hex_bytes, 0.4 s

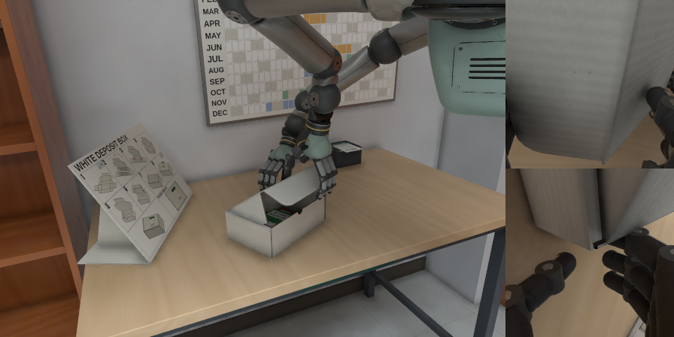R 35 454 1027, -40 77 -50, -55 -64 -54, 22, tips 0 -21 145, 23 18 147, 0 19 146, -23 19 147. L 121 369 880, -17 97 16, -71 -24 66, 102, tips 0 59 145, 23 -61 146, 0 -61 146, -23 -62 146. Base. Camera 511, -2 35 94, 100 6 0

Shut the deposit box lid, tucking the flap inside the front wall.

7FB7FD802800800800D308008008008008008008008008008008008008038E38B67F38097EF4148007B780C80081D80180080E7FE8007F9801800800800
